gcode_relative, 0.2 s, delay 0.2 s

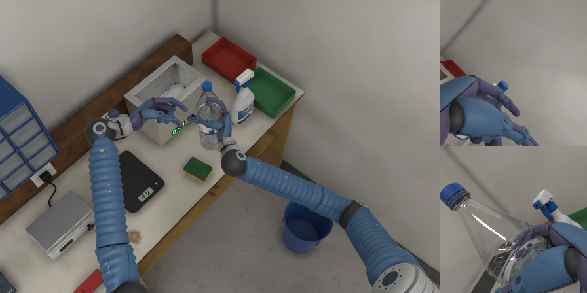R 835 -410 1043, 99 11 -6, 11 -99 -3, 80, tips 13 -1 146, 22 98 142, 5 89 142, -11 94 137. L 779 -276 1212, -87 -49 2, -48 87 11, 28, tips 16 -11 144, 15 -71 142, 6 -35 80, -8 -32 71. Camera 218 196 2272, 33 -38 -86, -75 -66 1

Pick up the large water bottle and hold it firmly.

T1 G91 G1 X-23.1 Y27.5 Z5.2 A0.6 B1.3 C4.9 S64.8
T2 G91 G1 X0.0 Y-0.1 Z0.0 A0.0 B0.0 C0.0 S25.2
